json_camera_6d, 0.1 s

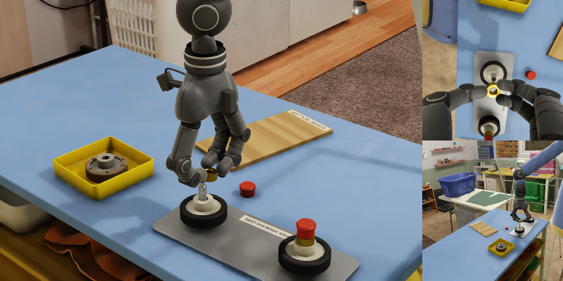R -4 54 1085, 2 88 47, 62 -38 69, 15, tips 0 -21 158, 15 17 160, -15 17 161. Base. Camera 654, -2 -88 -47
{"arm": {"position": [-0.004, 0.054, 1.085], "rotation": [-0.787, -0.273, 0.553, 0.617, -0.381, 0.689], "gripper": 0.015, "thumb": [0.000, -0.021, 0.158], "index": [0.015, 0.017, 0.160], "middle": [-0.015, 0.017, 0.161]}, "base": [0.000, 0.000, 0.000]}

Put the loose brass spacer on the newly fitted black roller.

{"arm": {"position": [-0.007, 0.057, 1.090], "rotation": [-0.787, -0.274, 0.554, 0.617, -0.382, 0.688], "gripper": 0.001, "thumb": [0.000, -0.017, 0.156], "index": [0.015, 0.014, 0.158], "middle": [-0.015, 0.011, 0.158]}, "base": [0.000, 0.000, 0.000]}
